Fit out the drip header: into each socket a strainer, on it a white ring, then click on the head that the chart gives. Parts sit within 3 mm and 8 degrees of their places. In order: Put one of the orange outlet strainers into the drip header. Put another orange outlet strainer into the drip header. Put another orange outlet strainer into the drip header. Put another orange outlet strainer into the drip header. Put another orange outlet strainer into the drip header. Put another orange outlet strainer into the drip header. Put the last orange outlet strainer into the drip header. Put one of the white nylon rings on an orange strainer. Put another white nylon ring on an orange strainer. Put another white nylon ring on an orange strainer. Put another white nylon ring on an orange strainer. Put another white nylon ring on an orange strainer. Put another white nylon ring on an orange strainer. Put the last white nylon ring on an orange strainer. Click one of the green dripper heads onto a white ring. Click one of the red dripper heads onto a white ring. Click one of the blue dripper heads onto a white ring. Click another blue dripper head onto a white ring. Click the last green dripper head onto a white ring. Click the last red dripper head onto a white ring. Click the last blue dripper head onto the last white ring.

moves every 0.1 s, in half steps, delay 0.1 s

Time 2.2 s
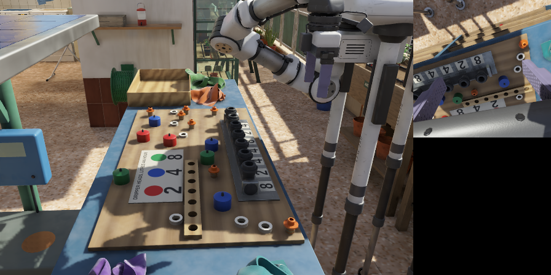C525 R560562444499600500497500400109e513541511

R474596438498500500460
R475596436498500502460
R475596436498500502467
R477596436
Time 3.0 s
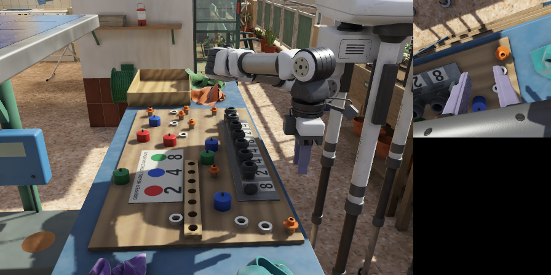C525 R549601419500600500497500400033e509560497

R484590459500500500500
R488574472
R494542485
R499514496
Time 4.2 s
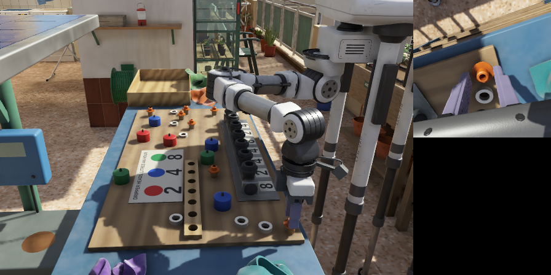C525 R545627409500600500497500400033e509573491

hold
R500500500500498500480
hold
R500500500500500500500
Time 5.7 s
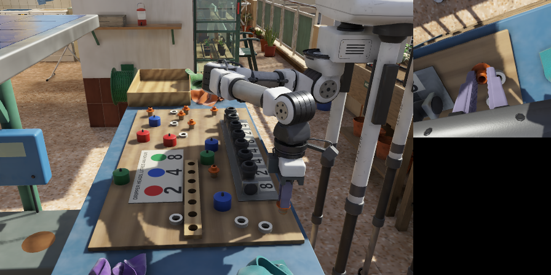C525 R541618419500600500497500400015e506569502

R461456587e485484591
R459456589e489488593
R459456591e498470601
R461460587500500500500e508456604
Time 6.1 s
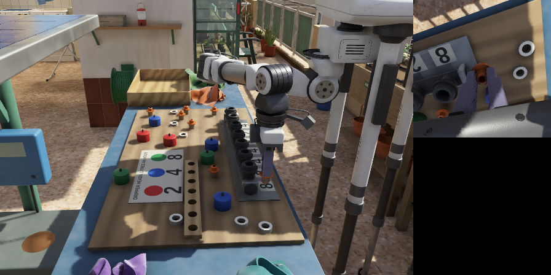C525 R533609438500600500497500400015e503566521

R467472576e510470588
R474486559e507494566
R483496532
hold
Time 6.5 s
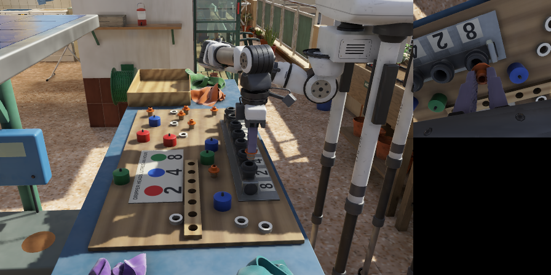C525 R526603454500600500497500400015e504561540

R500500500
hold
R500502500
R504516501
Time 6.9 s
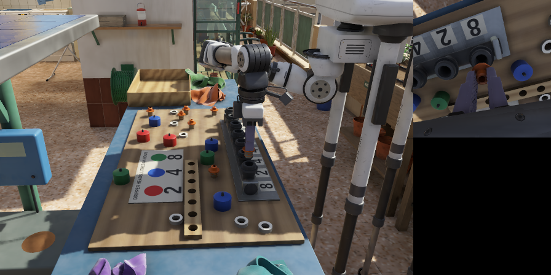C525 R525603455500600500497500400015e504561541

R506532501
R506538501
R502534500
R500530500
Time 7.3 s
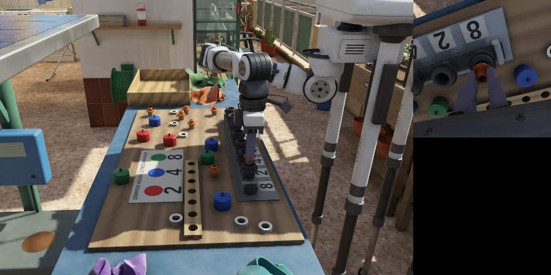C525 R526609456500600500497500400015e504563541

R500528500
R500520500
hold
hold
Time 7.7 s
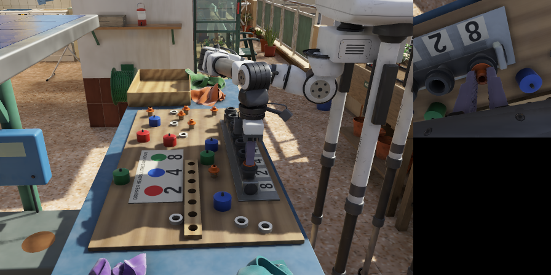C525 R526614455500600500497500400015e503566541

R500502500500500500518
hold
hold
hold
hold
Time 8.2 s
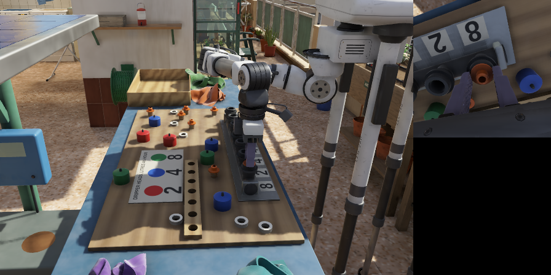C525 R526614455500600500497500400033e503566541

hold
R498476502
R491456505
R467456520
R441474534
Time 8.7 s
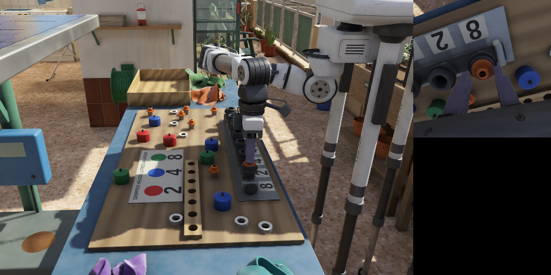C525 R525609456499600500497500400033e504564542

R425500544
R423524544
R429546543
R436556537
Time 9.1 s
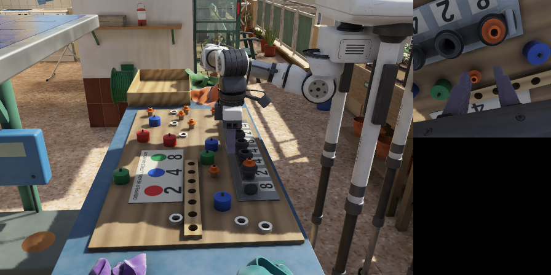C525 R512608464500600500497500400033e505566552

R456558526
R476550515
R491530505
R498512502
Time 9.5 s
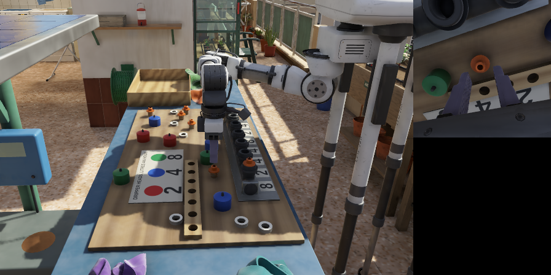C525 R502620470500600500497500400033e506573559

hold
hold
R504514501
R508528501
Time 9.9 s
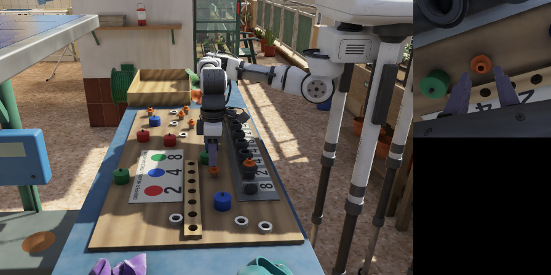C525 R502621470500600500497500400033e506574559

R506532501
R502526500
R500514500
R500506500
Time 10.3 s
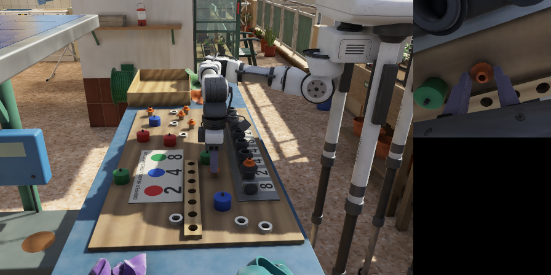C525 R503627470500600500497500400033e506577559

hold
R500500500500500500480
hold
hold
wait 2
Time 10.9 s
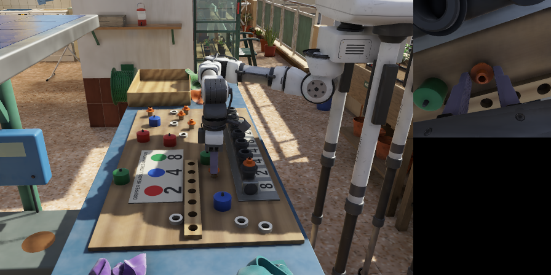C525 R503627470500600500497500400028e506577560

hold
hold
R500500500500500500496
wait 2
R502470500500500500504
R506438501
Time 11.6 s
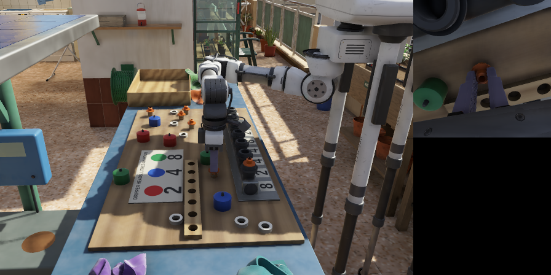C525 R503627470500600500497500400016e506577560

R522412503500504500500
R542406506500510500500
R567416511500516500500e519420509
R587438514500518500500e523422511
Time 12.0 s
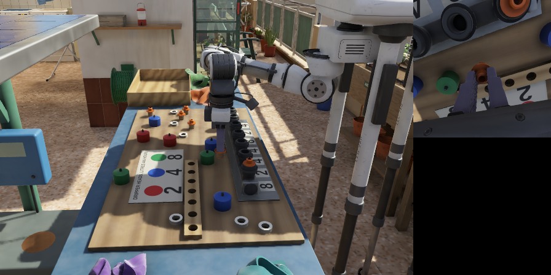C525 R509609471499600500492500400016e507568559

R583472514500518498500e517450508
R565500509500514498500
R536510505
hold
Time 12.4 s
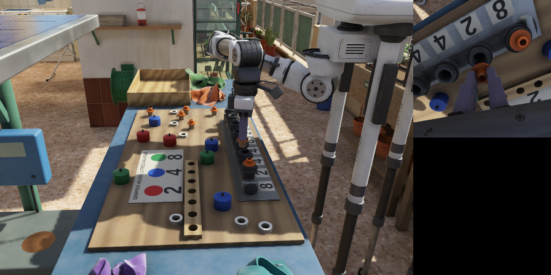C525 R524605473499600500481500402016e511557561

hold
hold
R502512498
R504520499
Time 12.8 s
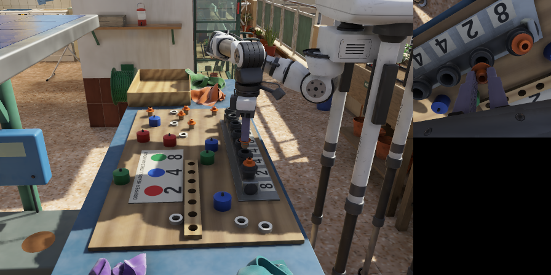C525 R525605473499600500481500402016e511557561

R504526501
R502528500
R500532500
R500530500
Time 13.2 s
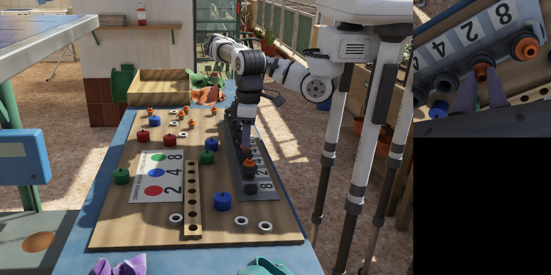C525 R525611473499600500481500402016e510559561

R500518500
hold
R500502500
hold
R500502500500500498517
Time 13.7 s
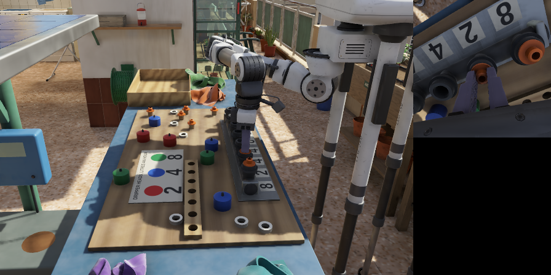C525 R525614473499600500481500402016e510561561

hold
R500502500500500500500
hold
hold
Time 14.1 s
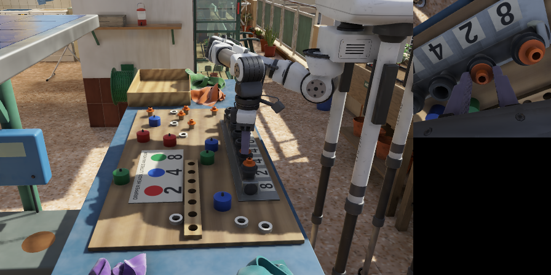C525 R525614473500600500481500402033e510561561

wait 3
R497472504
R492444511
R473432537
R453442562
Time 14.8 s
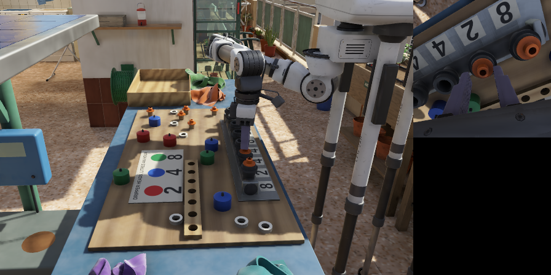C525 R525608474500600500481500402033e511559562

R438466580500502500500
R435490588500504500500e549508584
R433508591e559496583
R432514593502504500500
